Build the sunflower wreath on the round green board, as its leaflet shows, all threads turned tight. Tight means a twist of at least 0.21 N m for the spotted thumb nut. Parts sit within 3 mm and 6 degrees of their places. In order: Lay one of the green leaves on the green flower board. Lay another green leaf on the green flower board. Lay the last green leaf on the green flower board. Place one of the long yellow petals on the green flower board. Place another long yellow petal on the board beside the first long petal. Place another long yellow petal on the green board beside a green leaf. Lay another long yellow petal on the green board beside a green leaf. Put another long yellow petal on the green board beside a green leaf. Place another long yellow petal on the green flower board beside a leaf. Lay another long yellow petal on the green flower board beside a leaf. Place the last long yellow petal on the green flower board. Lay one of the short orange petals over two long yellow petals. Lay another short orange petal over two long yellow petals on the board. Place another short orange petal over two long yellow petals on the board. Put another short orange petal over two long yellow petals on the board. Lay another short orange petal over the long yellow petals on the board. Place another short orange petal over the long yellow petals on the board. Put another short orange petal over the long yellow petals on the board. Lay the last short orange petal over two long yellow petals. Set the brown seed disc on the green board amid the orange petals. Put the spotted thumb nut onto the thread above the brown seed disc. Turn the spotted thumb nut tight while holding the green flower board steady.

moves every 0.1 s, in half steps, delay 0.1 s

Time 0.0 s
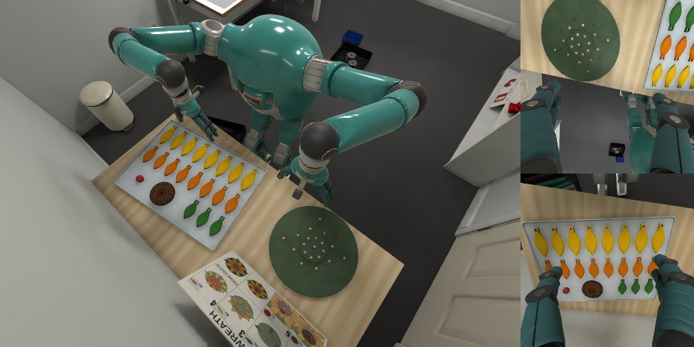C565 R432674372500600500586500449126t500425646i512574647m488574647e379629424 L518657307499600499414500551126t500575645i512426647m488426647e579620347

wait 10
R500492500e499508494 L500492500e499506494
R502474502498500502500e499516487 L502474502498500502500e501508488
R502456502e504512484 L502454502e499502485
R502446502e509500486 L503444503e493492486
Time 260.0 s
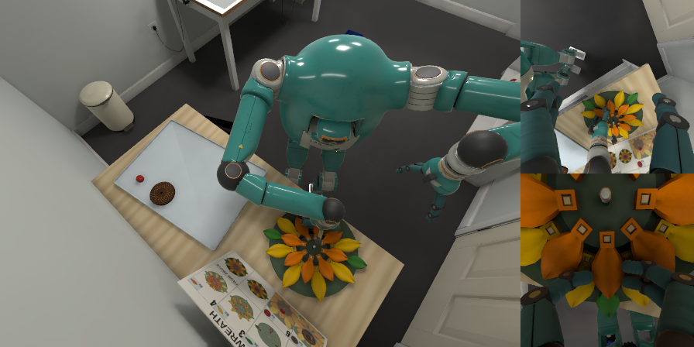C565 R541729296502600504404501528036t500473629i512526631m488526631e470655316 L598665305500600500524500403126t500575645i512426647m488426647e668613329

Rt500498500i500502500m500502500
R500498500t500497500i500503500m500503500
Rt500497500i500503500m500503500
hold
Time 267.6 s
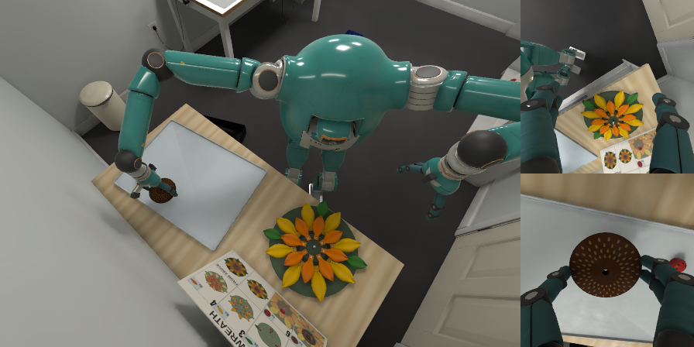C565 R392713328500600500404500530098t500440646i512554647m488555647e415624393 L598665305500600500524500403126t500575645i512426647m488426647e668613329

R628490453500454500500
R630498452500454498500
R632502450500454498500
R632502450500452498500e500530438
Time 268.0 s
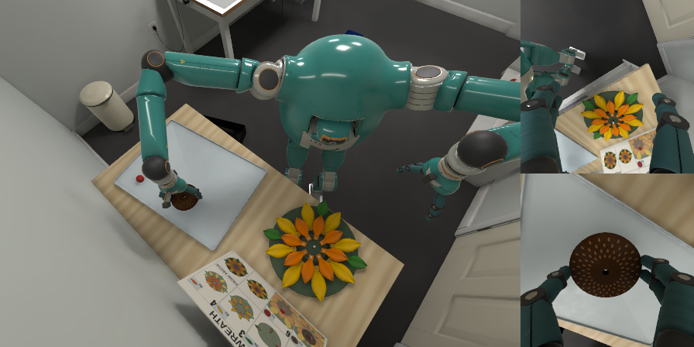C565 R419709318500600500400500498098t500440646i512554647m488555647e415625389 L598665305500600500524500403126t500575645i512426647m488426647e668613329

R634502451500452498500e505532425
R632500450500452498500e511532416
R630500452500454500500e519534408
R632500452500454500500e529536400
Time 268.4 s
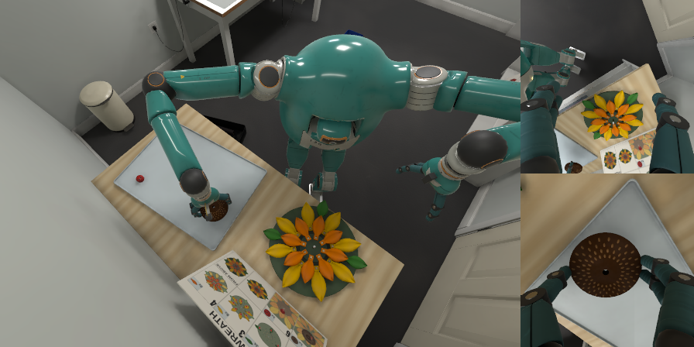C565 R448710308500600500407500463098t500440646i512554647m488555647e416632374 L598665305500600500524500403126t500575645i512426647m488426647e668613329

R632502452500454498500e540538396
R632500450498454498500e553534393
R632500450498454498500
R632504454500454500500
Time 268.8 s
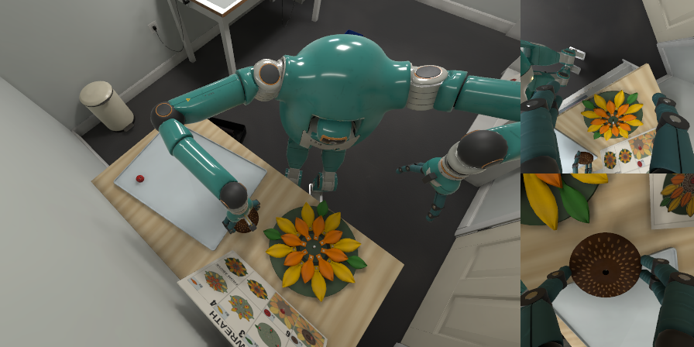C565 R476709298500600500425500434098t500440646i512554647m488555647e424640351 L598665305500600500524500403126t500575645i512426647m488426647e668613329

R632508452500454500500
R628518453500454500500
R617518457500460498500
R599516463498468498500
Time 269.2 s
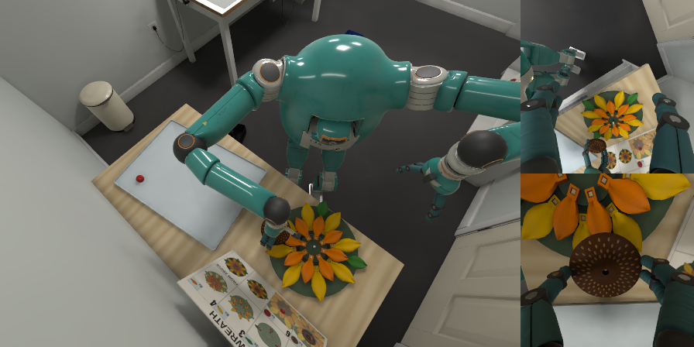C565 R504711288500600500452500412098t500440646i512554647m488555647e442646330 L598665305500600500524500403126t500575645i512426647m488426647e668613329

R567518474498482500500
R540520487
R515516495
R502512498
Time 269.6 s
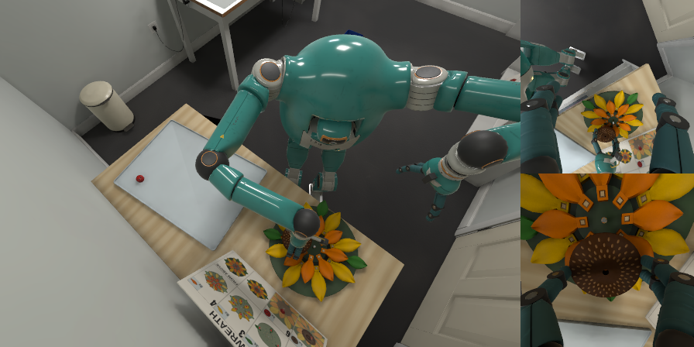C565 R520715282500600500466500406098t500440646i512554647m488555647e456650322 L598665305500600500524500403126t500575645i512426647m488426647e668613329

R500506500
hold
hold
hold
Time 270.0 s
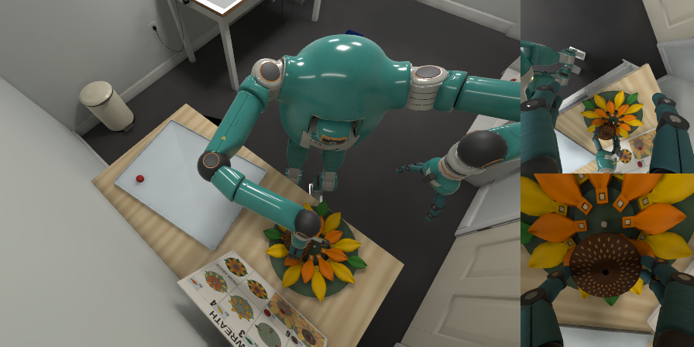C565 R520717282500600500466500406098t500440646i512554647m488555647e456651321 L598665305500600500524500403126t500575645i512426647m488426647e668613329

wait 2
R523500491
R545500482
R556500478
R556500478
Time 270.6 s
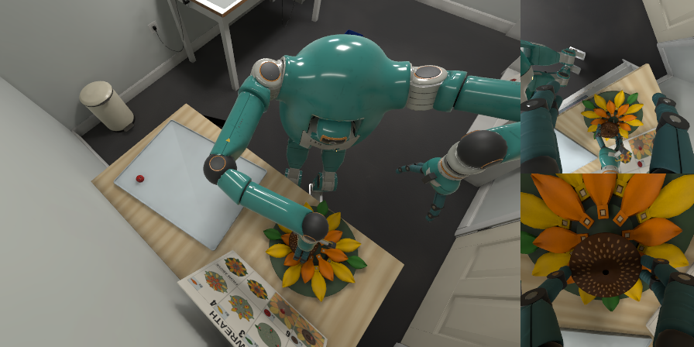C565 R526717279500600500466500406098t500440646i512554647m488555647e461652319 L598665305500600500524500403126t500575645i512426647m488426647e668613329

R543502483
R527502490
R511508496
R502514498
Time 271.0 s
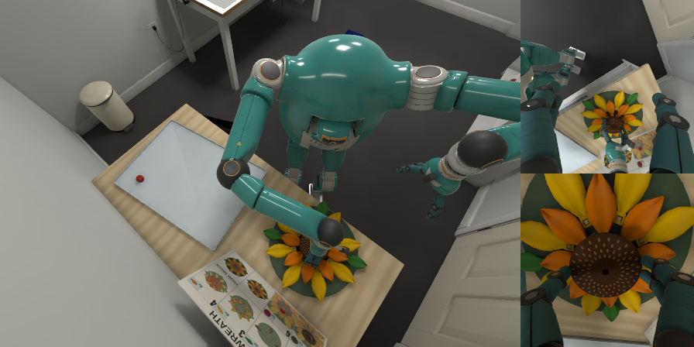C565 R535717276500600500466500406098t500440646i512554647m488555647e470652316 L598665305500600500524500403126t500575645i512426647m488426647e668613329

R500518500
R500516500
R500516500
R500516500
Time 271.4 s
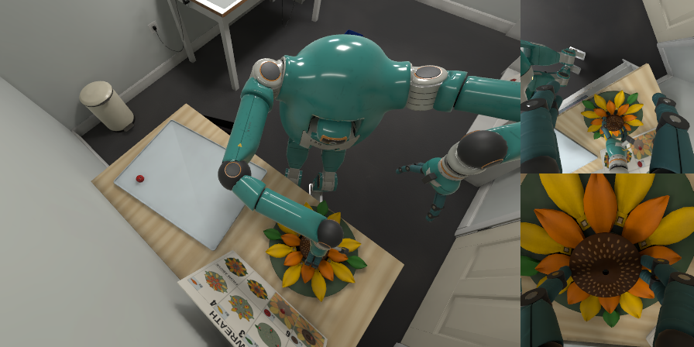C565 R535721276500600500466500406098t500440646i512554647m488555647e471654316 L598665305500600500524500403126t500575645i512426647m488426647e668613329

R500514500
R500510500
R500508500
R500506500
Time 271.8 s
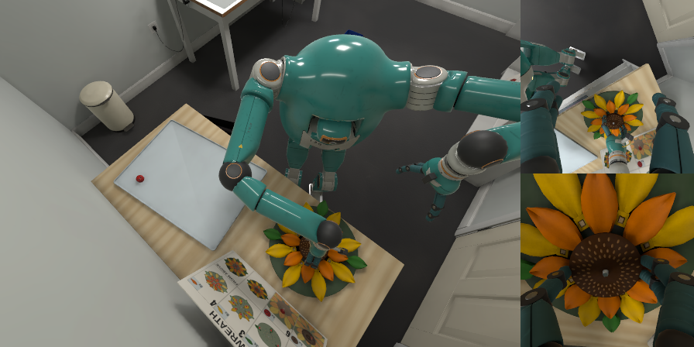C565 R535724276500600500466500406098t500440646i512554647m488555647e471656316 L598665305500600500524500403126t500575645i512426647m488426647e668613329

hold
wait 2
R498500500t500506501i500495500m500496500
R498496500t500501500i500499500m500499500
R500496500t500499500i500501500m500501500
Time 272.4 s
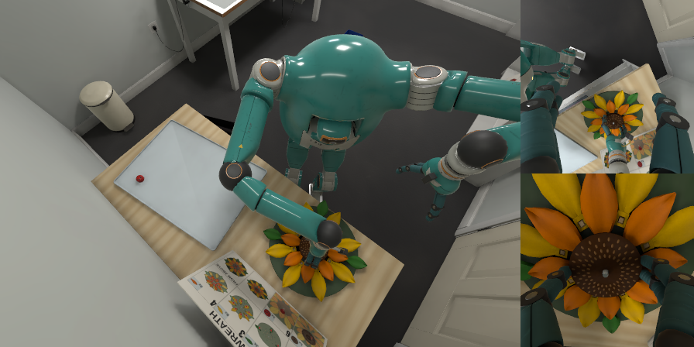C565 R535724276500600499466499406098t500439646i512554647m488555647e471656316 L598665305500600500524500403126t500575645i512426647m488426647e668613329

Rt500498500i500503500m500503500
Rt500497500i500504500m500504500
Rt500494500i500508500m500507500
Rt500497500
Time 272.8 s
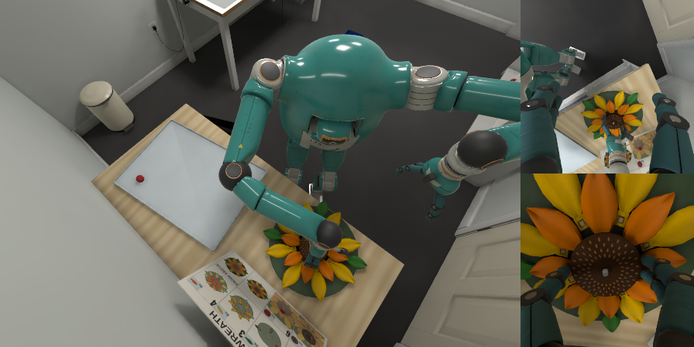C565 R535723276500600500466500406104t500437645i512557647m488558647e471656316 L598665305500600500524500403126t500575645i512426647m488426647e668613329

Rt500500501
R500498500t500510500i500495500m500496500
R500488500t500516500i500488500m500488500
R498472502t500513500i500488500
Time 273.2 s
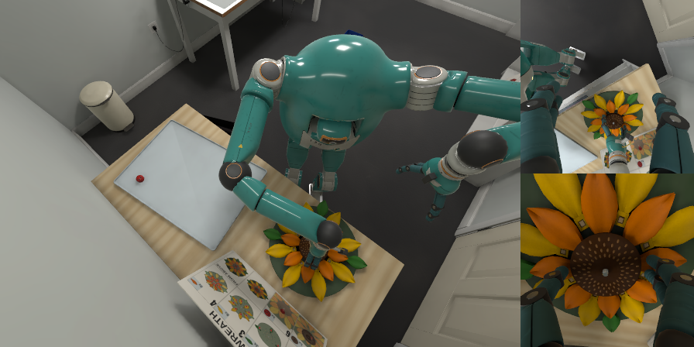C565 R535723276500600500466500406109t500436646i512562647m488562647e471656316 L598665305500600500524500403126t500575645i512426647m488426647e668613329

R494452501t500496500i500488500m500489500
R484440507i500488496m500488497
R452436520500506500500i500488492m500488493e449456515
R416444534500514500500i500487485m500487487
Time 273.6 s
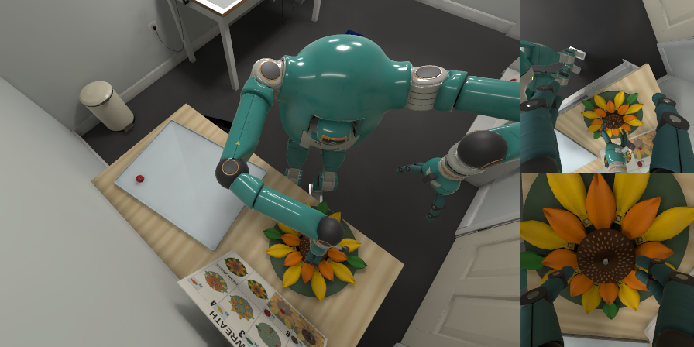C565 R533714277500600500466500406089t500440646i512546646m488547646e469651316 L598665305500600500524500403126t500575645i512426647m488426647e668613329

R389464544502526500500i500488488m500488487
R375488551502534500500t500506500i500498498m500497497
R371500553502536500500t500515500i500501502m500501502
R367506554502538500500t500511500i500499498m500499497
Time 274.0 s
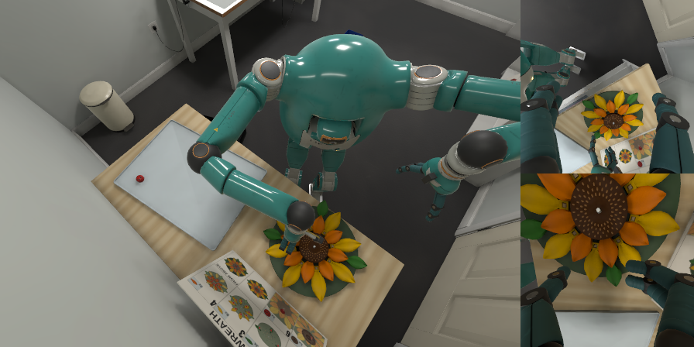C565 R512706286500600500450500413076t500438646i512531633m488532633e448644326 L598665305500600500524500403126t500575645i512426647m488426647e668613329

R371510554500538500500t500514496
R366514556500538500500t500510495i500497497m500497496
R369516554502538500500t500506498i500497499m500497499
R369516552502538500500t500503497e443468606
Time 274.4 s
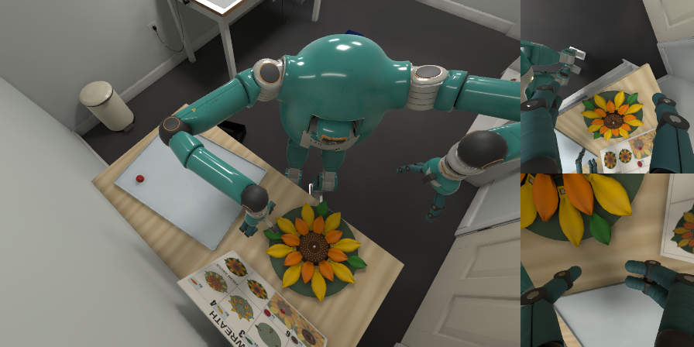C565 R483708297501600499428500431057t500456643i512530631m488531631e427641347 L598665305500600500524500403126t500575645i512426647m488426647e668613329

R369518554500536502500t500507493e455460607
R371520554500536502500t500512490
R369520554500538500500t500505496i500498499m500497499
R369522554500538500500t500499499i500500499m500499500
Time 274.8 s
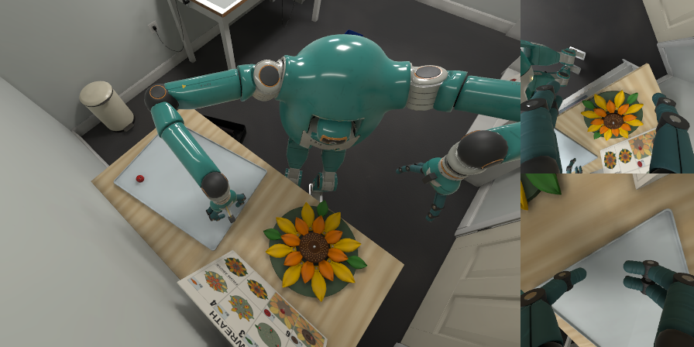C565 R455712309500600499412500453046t500465636i512528631m488528631e417634370 L598665305500600500524500403126t500575645i512426647m488426647e668613329

R369522552500536500500t500502496
R369522552502536500500t500504495i500501500m500501500
R369522554502538502500t500505496
R371520553500536502500t500500499i500498500m500499500
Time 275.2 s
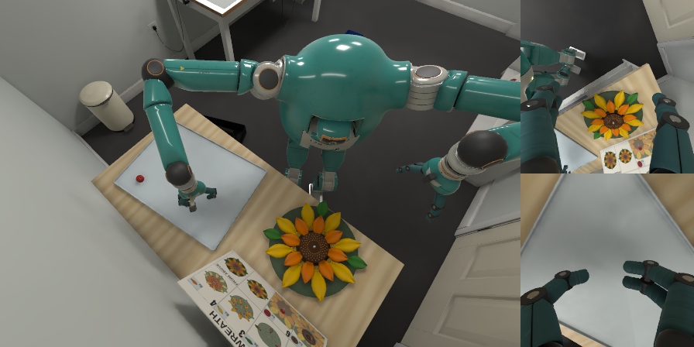C565 R427717320501600500402501479042t500468631i512528630m488527631e415627387 L598665305500600500524500403126t500575645i512426647m488426647e668613329

R371518554500536500500t500501500i500500501m500501500
R371514553500536500500t500501500
R371504553500538502500i500501500m500501500
R371494553500536502500
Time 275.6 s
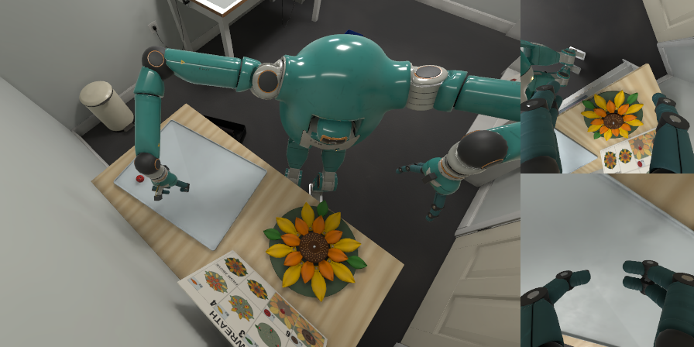C565 R399721331501600500400501506041t500470630i512528631m488528631e415624394 L598665305500600500524500403126t500575645i512426647m488426647e668613329

R373490553500536502500
R373494553500536502500
R382498549500530502500
R400502541500522502500
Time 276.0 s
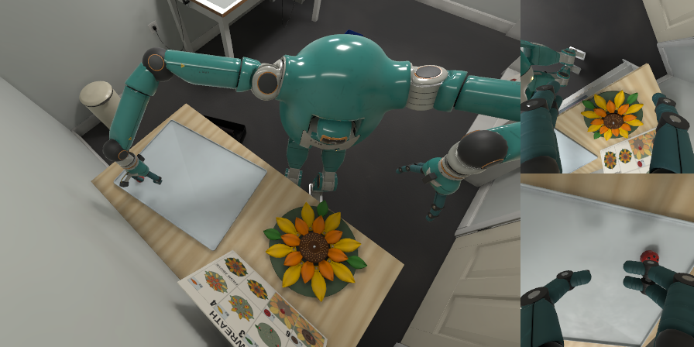C565 R371720342501600500406501533040t500471630i512528631m488528631e415627393 L598665305500600500524500403126t500575645i512426647m488426647e668613329

R433516526
R466530513
R487526505e496520481
R496514501
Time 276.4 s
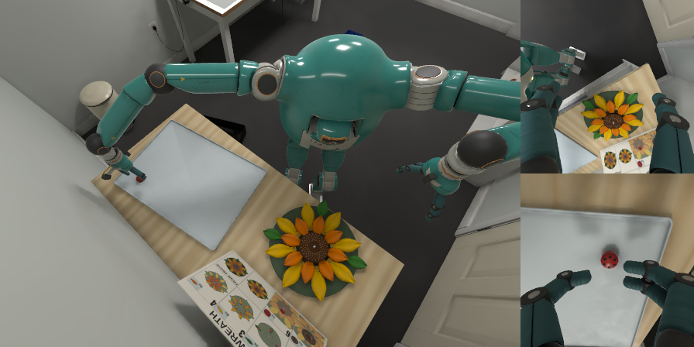C565 R357723348501600499409501542040t500471630i512528631m488528631e413635388 L598665305500600500524500403126t500575645i512426647m488426647e668613329

R500504498
hold
hold
hold
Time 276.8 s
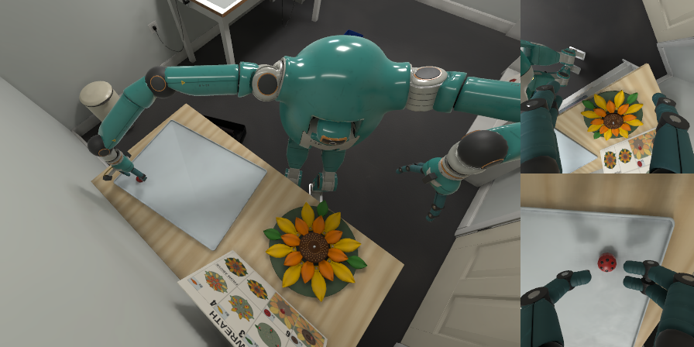C565 R356725349500600499409500542040t500471630i512528631m488528631e413636387 L598665305500600500524500403126t500575645i512426647m488426647e668614329

hold
R500518498
R498534498
R498540498
R500534500
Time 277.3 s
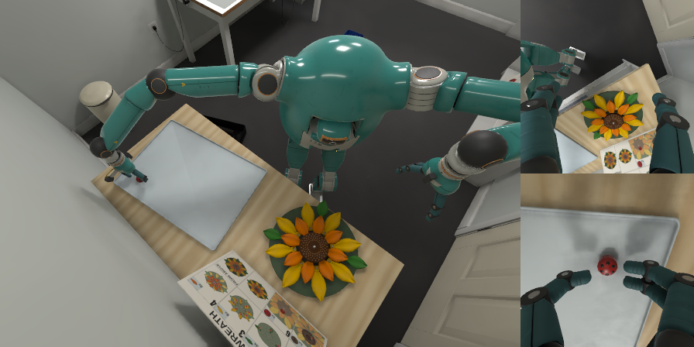C565 R356729348500600500409500542040t500471630i512528631m488528631e413638386 L598665305500600500524500403126t500575645i512426647m488426647e668614329

R500526500
R500518502
R500510500
hold
